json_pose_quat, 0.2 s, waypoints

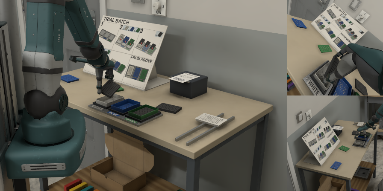R 213 431 85, -1 22 -98, 48 86 18, 58, tips 15 -3 125, 15 95 127, 6 45 64. Base. Camera 248 -1015 581, 7 93 -35, 100 -8 0
{"arm": {"position": [0.213, 0.431, 0.085], "rotation": [0.032, -0.244, -0.964, -0.104], "gripper": 0.058, "thumb": [0.015, -0.003, 0.125], "index": [0.015, 0.095, 0.127], "middle": [0.006, 0.045, 0.064]}, "base": [0.000, 0.000, 0.000]}

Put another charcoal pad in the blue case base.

{"arm": {"position": [0.248, 0.403, 0.085], "rotation": [0.053, -0.316, -0.945, -0.067], "gripper": 0.043, "thumb": [0.015, 0.004, 0.126], "index": [0.015, 0.093, 0.127], "middle": [0.006, 0.044, 0.064]}}
